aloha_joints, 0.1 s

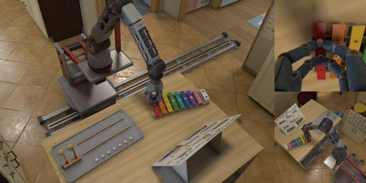R joints -12 26 114 1 40 -58, 790 103 67, 0 1 -100, 35 94 1, 8, tips 18 -12 146, 18 12 146, -18 5 145, -18 -6 145. Torso joints 333. Base. Camera 1509 -539 1204, -54 39 -75, 56 83 2
[-0.206, 0.445, 1.991, 0.009, 0.701, -1.010, 0.06, 0.018, -0.012, 0.146, 0.018, 0.012, 0.146, -0.018, 0.005, 0.145, -0.018, -0.006, 0.145, 0.333, 0.000, 0.000, 0.000]

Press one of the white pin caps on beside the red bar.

[-0.206, 0.457, 1.997, 0.009, 0.682, -1.010, 0.00, 0.018, -0.003, 0.142, 0.018, 0.000, 0.141, -0.018, -0.007, 0.139, -0.018, 0.006, 0.139, 0.333, 0.000, 0.000, 0.000]
